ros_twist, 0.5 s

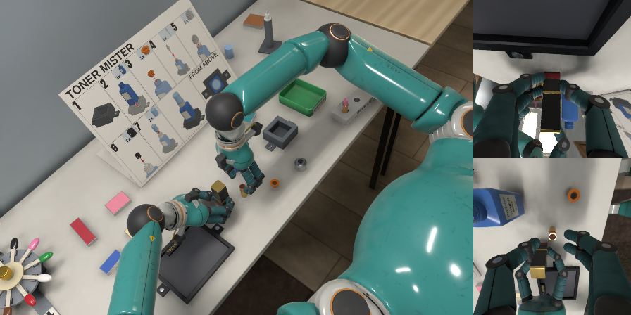R 459 86 871, 0 0 -100, -100 1 0, 37, tips 0 -27 145, 12 26 147, -12 26 146. L 485 142 823, -1 -73 -68, 100 -1 -1, 18, tips 0 17 145, 12 -18 146, -12 -18 146. Base. Camera 53 409 1665, 46 -37 -81, -76 -64 -14

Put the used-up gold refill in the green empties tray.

right_twist: {linear: {x: 0.002, y: 0.001, z: -0.028}, angular: {x: 0.00, y: 0.00, z: 0.00}}
right_gripper: {position: 0.028}
right_thumb: {thumb_x: 0.000, thumb_y: 0.007, thumb_z: 0.000}
right_index: {index_x: 0.000, index_y: -0.010, index_z: 0.000}
right_middle: {middle_x: 0.000, middle_y: -0.010, middle_z: 0.000}
left_twist: {linear: {x: 0.000, y: 0.000, z: 0.001}, angular: {x: 0.00, y: 0.00, z: 0.00}}
left_gripper: {position: 0.005}
left_thumb: {thumb_x: 0.000, thumb_y: 0.060, thumb_z: 0.034}
left_index: {index_x: 0.000, index_y: -0.053, index_z: 0.027}
left_middle: {middle_x: 0.000, middle_y: -0.053, middle_z: 0.028}
cmd_vel: {linear: {x: 0.000, y: 0.000}, angular: {z: 0.000}}
